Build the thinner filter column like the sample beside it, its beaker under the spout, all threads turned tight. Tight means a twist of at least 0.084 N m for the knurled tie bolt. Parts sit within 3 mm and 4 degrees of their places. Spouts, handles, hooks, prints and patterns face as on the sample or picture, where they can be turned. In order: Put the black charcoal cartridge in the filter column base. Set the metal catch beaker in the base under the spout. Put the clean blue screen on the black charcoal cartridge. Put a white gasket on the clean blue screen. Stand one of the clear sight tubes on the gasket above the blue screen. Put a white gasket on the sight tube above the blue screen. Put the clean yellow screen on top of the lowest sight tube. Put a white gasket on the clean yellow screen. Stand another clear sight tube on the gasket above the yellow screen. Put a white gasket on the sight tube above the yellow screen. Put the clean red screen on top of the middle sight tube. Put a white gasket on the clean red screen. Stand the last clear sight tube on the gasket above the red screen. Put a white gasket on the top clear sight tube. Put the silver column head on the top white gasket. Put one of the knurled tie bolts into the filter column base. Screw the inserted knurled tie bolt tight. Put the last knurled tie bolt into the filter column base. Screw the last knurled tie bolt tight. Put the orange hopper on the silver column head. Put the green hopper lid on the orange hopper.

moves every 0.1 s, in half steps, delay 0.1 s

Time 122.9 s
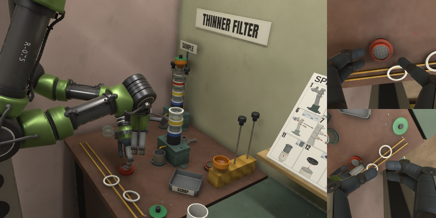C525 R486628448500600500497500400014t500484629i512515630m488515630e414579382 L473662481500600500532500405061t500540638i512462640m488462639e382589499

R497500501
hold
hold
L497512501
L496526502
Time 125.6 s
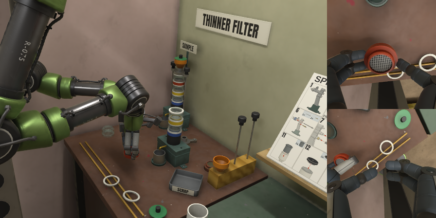C525 R480631450500600500497500400014t500484629i512515630m488515630e415577377 L478653484501600500534499406050t500534632i512466634m488467633e385589499

R416596527 L565382539500492500500
R423604524 L567384540501492503500
R434610521 L572386543501492503500
R446608516 L575390545500492500500
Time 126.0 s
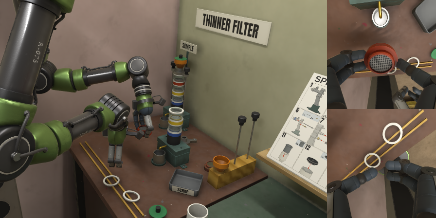C525 R467647455500600500497500400014t500484629i512515630m488515630e426575363 L489634491500600500538500408050t500534632i512466634m488467633e395589499

R462592512 L581398551500490500500
R477570507 L586408554500490500500
R489542503 L592426560500490500500
L595448560500490500500
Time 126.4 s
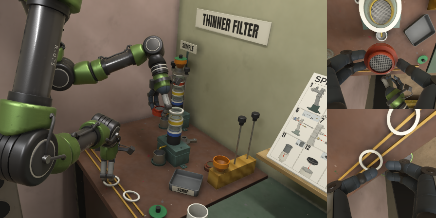C525 R461662457500600500497500400014t500484629i512515630m488515630e437577361 L503617499500600499544499410050t500534632i512466634m488467633e412587502

L579474550
R497500501 L557496537503494499500
L532504521
L513504510501498498500
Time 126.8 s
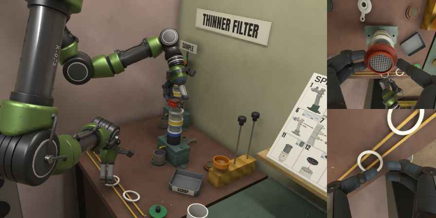C525 R461664457500600500497500400014t500484629i512515630m488515630e438577362 L516613507499600500547500412050t500534632i512466634m488467633e426582506

hold
hold
hold
hold
hold
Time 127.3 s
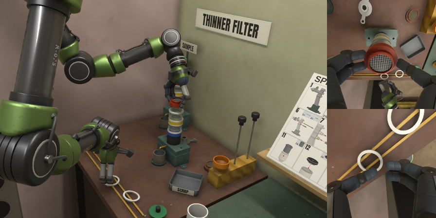C525 R461664457500600500497500400014t500484629i512515630m488515630e438577362 L518613508500600500548500412050t500534632i512466634m488467633e428581507

hold
R497500501
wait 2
R499510502496500500500 L496506500
R500522500491500499500 L494514499
R500532500490500501500 L494522499
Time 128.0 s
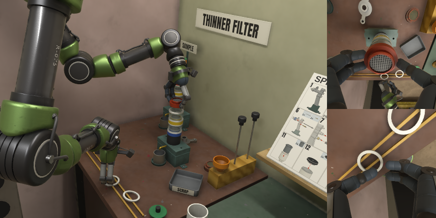C525 R461665457500600498497498400014t500484629i512515630m488515630e439578363 L517614508500600500548500412050t500534632i512466634m488467633e427581507

R498538499490500501500 L494524499
R499534502 L496522500
R497526501 L497518501
R498514499 L498510499
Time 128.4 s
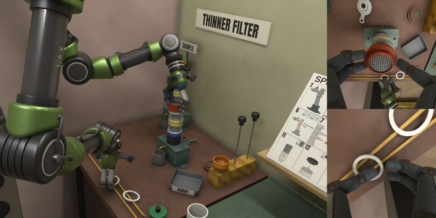C525 R461671457499600494497494400014t500484629i512515630m488515630e440579366 L517618508500600500548500412050t500534632i512466634m488467633e426582506

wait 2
Rt500499501
hold
L497500501
hold
Rt500499501
